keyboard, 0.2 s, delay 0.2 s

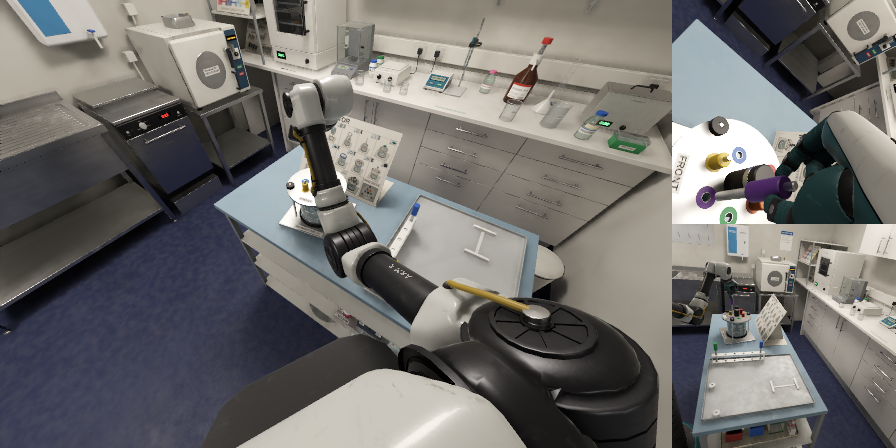R -63 378 575, 15 98 15, -73 1 69, 7, tips 15 32 124, 15 62 125, 7 45 63, -10 42 56, -22 41 51. Base. Head -25 50. Camera 688, 0 77 64, 100 0 0

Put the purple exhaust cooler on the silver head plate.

> d1 f4 x7
